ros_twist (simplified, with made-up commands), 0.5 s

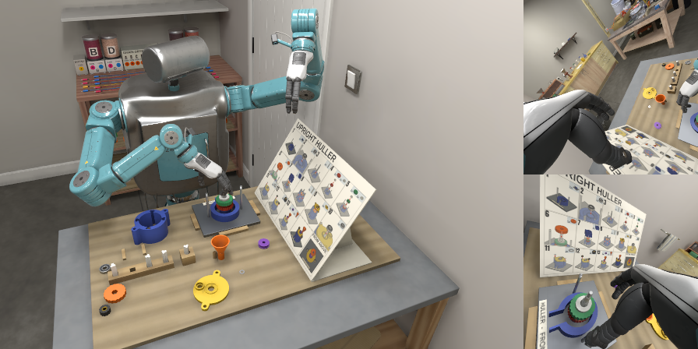R 440 41 157, -15 17 -98, 76 64 -1, 79, tips 16 -5 124, 20 102 125, 5 77 123. L 520 262 449, 0 1 -100, -86 50 0, 68, tips 15 -5 124, 23 -88 126, 7 -88 125. Base. Camera 1429 -210 881, -77 32 -55, 38 93 1

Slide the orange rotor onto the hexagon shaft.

right_twist: {linear: {x: 0.000, y: 0.000, z: 0.000}, angular: {x: 0.00, y: 0.00, z: 0.00}}
right_gripper: {position: 0.096}
right_thumb: {thumb_x: 0.000, thumb_y: -0.003, thumb_z: 0.000}
right_index: {index_x: 0.004, index_y: 0.004, index_z: 0.000}
right_middle: {middle_x: 0.000, middle_y: 0.007, middle_z: -0.001}
left_twist: {linear: {x: 0.000, y: 0.000, z: 0.000}, angular: {x: 0.00, y: 0.00, z: 0.00}}
left_gripper: {position: 0.068}
left_thumb: {thumb_x: 0.000, thumb_y: 0.000, thumb_z: 0.000}
left_index: {index_x: 0.000, index_y: 0.000, index_z: 0.000}
left_middle: {middle_x: 0.000, middle_y: 0.000, middle_z: 0.000}
cmd_vel: {linear: {x: 0.000, y: 0.000}, angular: {z: 0.000}}
